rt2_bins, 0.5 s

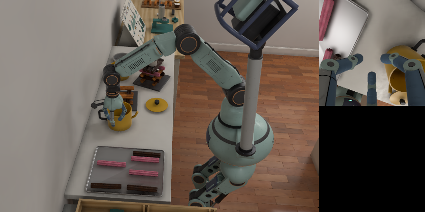R 521 186 987, -1 0 -100, 14 -99 -1, 38, tips 0 -27 147, 24 14 146, -23 13 147. Base. Camera 134 1317 2036, 12 -77 -63, -98 -19 5

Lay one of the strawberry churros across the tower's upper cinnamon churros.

0 112 214 98 127 128 122 186 128 128 128 128 128 128 128 128 128 128 128 128
